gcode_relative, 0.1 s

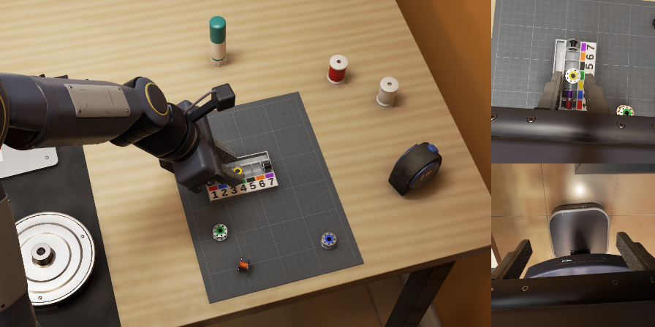R 377 19 215, 0 0 -100, 0 -100 0, 110. L 403 477 38, 54 -5 -84, -9 -100 0, 28. Camera 207 -69 1042, 19 47 -86, 94 -35 2

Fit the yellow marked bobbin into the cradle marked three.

T2 G91 G1 X0.2 Y0.1 Z-2.5
